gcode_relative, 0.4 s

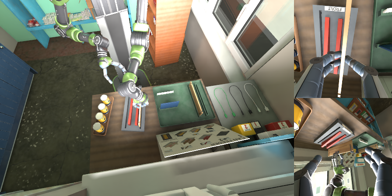R 369 -125 1000, 68 35 -64, -46 89 0, 109, tips 0 -63 146, 12 63 147, -12 63 146. L 610 -53 929, -6 -8 -100, 41 91 -10, 3, tips 0 11 145, 12 -9 146, -12 -9 146. Base. Camera 956 -114 1734, -42 14 -90, 38 92 -4

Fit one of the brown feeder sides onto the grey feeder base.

T1 G91 G1 X0.0 Y0.0 Z0.0 A0.0 B0.0 C0.0 S109.5
T2 G91 G1 X0.4 Y-0.9 Z-20.2 A0.0 B0.0 C0.0 S0.0
